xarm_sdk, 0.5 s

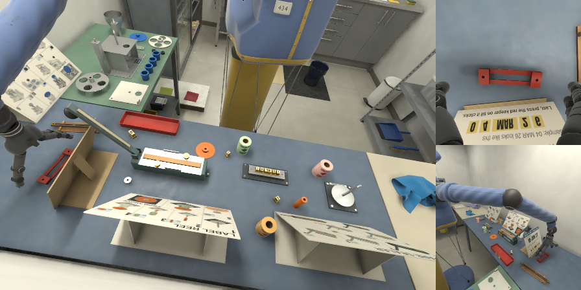R 585 -993 72, 0 0 -100, -94 35 0, 152, tips 0 -118 158, 15 118 160, -15 118 161. Base. Camera 1024 -411 825, -56 13 -82, 7 99 11
arm.set_servo_cartesian([585.3, -992.7, 72.1, 180.0, 0.2, -110.4])
arm.set_gripper_position(850)
arm.move_thumb(0.0, -118.2, 158.1)
arm.move_index(15.2, 118.3, 160.4)
arm.move_middle(-15.2, 118.0, 160.7)
base.move(0.0, 0.0, 0.0)

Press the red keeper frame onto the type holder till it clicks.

arm.set_servo_cartesian([581.9, -990.2, 42.8, 179.9, 0.3, -109.9])
arm.move_thumb(0.0, -103.6, 169.3)
arm.move_index(15.2, 104.0, 169.9)
arm.move_middle(-15.2, 105.2, 168.5)
